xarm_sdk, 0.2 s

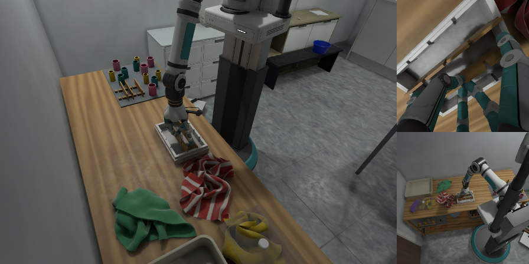R 574 160 65, 3 7 -100, 95 -31 1, 1, tips 0 -7 146, 89 -29 145, 5 7 146, -6 8 146, -89 -29 145. Base. Camera 1054 738 769, -54 -50 -68, -71 70 5
arm.set_servo_cartesian([574.1, 159.9, 64.9, 179.6, -4.1, 71.8])
arm.set_gripper_position(5)
arm.move_thumb(0.0, -7.0, 145.7)
arm.move_index(89.0, -28.9, 145.0)
arm.move_middle(5.5, 7.1, 146.5)
arm.move_ring(-5.7, 7.6, 145.7)
arm.move_little(-89.2, -29.3, 145.3)
base.move(0.0, 0.0, 0.0)

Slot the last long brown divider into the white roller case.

arm.set_servo_cartesian([573.7, 160.6, 59.9, 179.5, -4.1, 71.8])
arm.set_gripper_position(46)
arm.move_thumb(-1.0, 13.9, 130.8)
arm.move_index(89.4, -29.0, 145.1)
arm.move_middle(-7.9, -10.7, 131.2)
arm.move_ring(6.4, -7.5, 132.7)
arm.move_little(-89.4, -29.2, 144.9)
base.move(-0.1, 0.1, 0.0)
